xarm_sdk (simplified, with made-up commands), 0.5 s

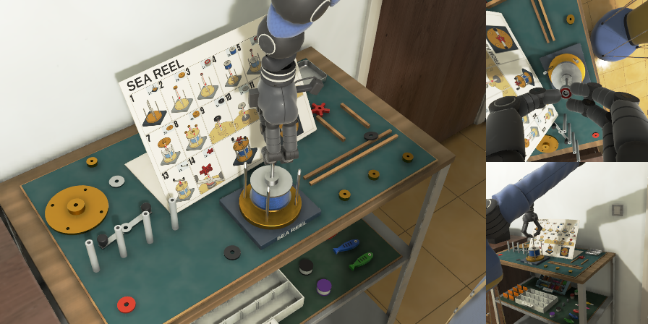R 620 -44 192, 1 0 -100, -85 52 0, 10, tips 0 -21 159, 15 14 160, -15 10 160. Base. Camera 54 594 1039, 49 -49 -72, -70 -72 1
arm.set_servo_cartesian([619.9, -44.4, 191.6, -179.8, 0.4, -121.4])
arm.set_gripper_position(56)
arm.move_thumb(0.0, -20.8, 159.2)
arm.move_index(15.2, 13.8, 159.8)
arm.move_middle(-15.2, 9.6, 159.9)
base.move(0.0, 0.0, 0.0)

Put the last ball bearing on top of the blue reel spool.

arm.set_servo_cartesian([618.6, -45.9, 186.2, -179.8, -0.1, -84.0])
arm.set_gripper_position(0)
arm.move_thumb(0.0, -11.6, 154.3)
arm.move_index(15.2, 4.9, 155.6)
arm.move_middle(-15.2, 5.9, 158.4)
